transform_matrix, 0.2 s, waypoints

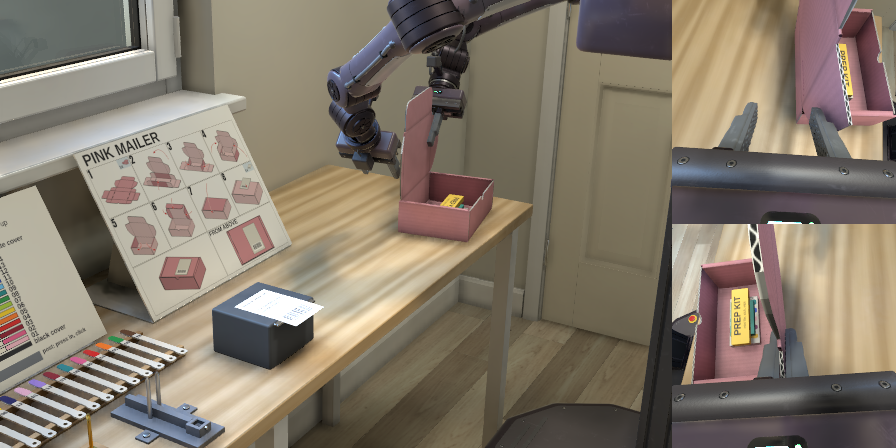R 488 -78 148, -10 70 -70, 99 14 0, 3. L 484 141 141, 8 -70 -71, -99 -11 0, 54. Base. Camera -362 1713 713, 48 -80 -36, -85 -52 1
right matrix: -0.095 0.991 -0.099 0.488 0.698 0.137 0.703 -0.078 0.710 -0.003 -0.704 0.148; gripper: 0.003
left matrix: 0.080 -0.993 0.082 0.484 -0.703 -0.114 -0.702 0.141 0.707 -0.002 -0.707 0.141; gripper: 0.054
base: 0.000 0.000 0.000

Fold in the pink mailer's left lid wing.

right matrix: -0.084 0.993 -0.079 0.490 0.704 0.115 0.701 -0.077 0.705 0.003 -0.709 0.148; gripper: 0.000
left matrix: 0.076 -0.994 0.073 0.470 -0.707 -0.105 -0.699 0.122 0.703 0.002 -0.711 0.144; gripper: 0.055
